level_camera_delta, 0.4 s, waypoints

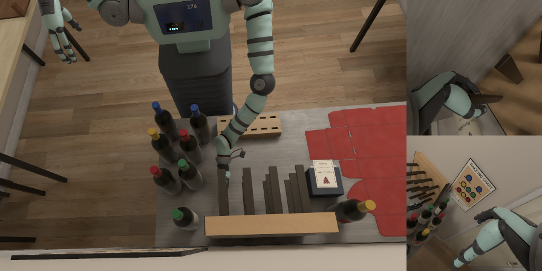R -377 453 460, 0 100 0, 2 0 -100, 81, tips 13 -10 103, 18 89 104, 3 90 105. L -41 1044 194, -8 -25 -97, 7 -97 24, 29, tips 12 -19 104, 18 -60 105, 4 -60 105. Base. Camera 1140, -11 91 39, 99 12 0

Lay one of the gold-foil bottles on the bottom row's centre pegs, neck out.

R501500501500500500500 L511482578500500500549t501525500i500474500m500472500 B500499500
